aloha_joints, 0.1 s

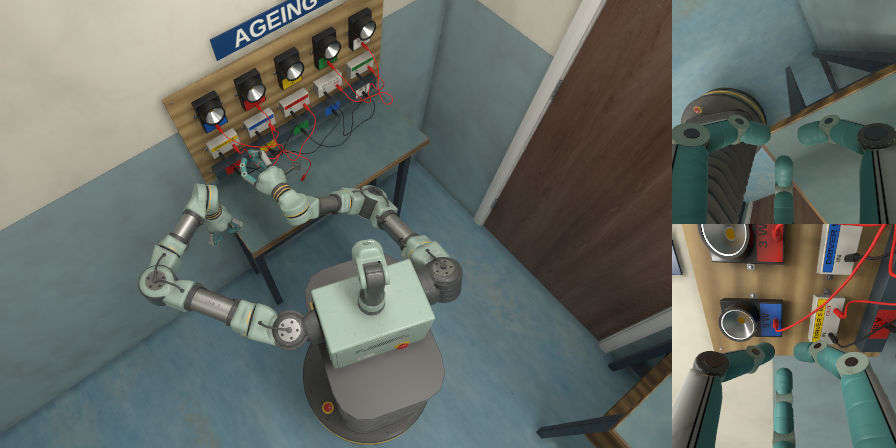R joints 72 -9 -62 103 23 -102 -63, 581 191 1127, 93 36 -2, -19 43 -88, 22, tips 0 -19 146, 17 10 147, -16 9 146. L joints 105 58 -102 101 -117 108 26, 484 351 900, 1 0 -100, 95 32 1, 29, tips 0 22 132, 19 -11 133, -20 -12 132. Torso joints 263. Base. Camera -294 160 2298, 44 -11 -89, -31 -95 -3
[1.835, 1.017, -1.782, 1.765, -2.044, 1.884, 0.452, 0.21, 0.000, 0.022, 0.132, 0.019, -0.011, 0.133, -0.020, -0.012, 0.132, 1.252, -0.155, -1.087, 1.799, 0.405, -1.773, -1.105, 0.15, 0.000, -0.019, 0.146, 0.017, 0.010, 0.147, -0.016, 0.009, 0.146, 0.263, 0.000, 0.000, 0.000]

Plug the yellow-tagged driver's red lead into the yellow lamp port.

[1.835, 1.016, -1.782, 1.765, -2.045, 1.884, 0.452, 0.20, 0.000, 0.022, 0.133, 0.019, -0.011, 0.133, -0.020, -0.012, 0.132, 1.188, 0.053, -1.059, 2.083, 0.569, -1.782, -1.194, 0.16, 0.000, -0.020, 0.146, 0.017, 0.010, 0.146, -0.016, 0.009, 0.147, 0.263, 0.000, 0.000, 0.000]
